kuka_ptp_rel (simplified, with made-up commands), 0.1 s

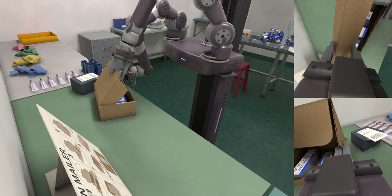R joints -17 63 38 102 16 -108 5, 493 -120 109, 100 3 -8, 3 -100 1, 6. L joints -27 31 11 109 -60 12 -7, 488 15 188, 41 -1 -91, -91 2 -41, 53. Torso joints 741. Base. Camera 678 839 545, -34 -79 -51, -92 38 2

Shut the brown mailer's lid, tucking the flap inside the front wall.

R: GRIP(0.0)
L: PTP_REL {A1 0.29, A2 1.42, A3 -2.06, A4 0.47, A5 4.81, A6 0.10, A7 -4.95}
L: GRIP(44.1)
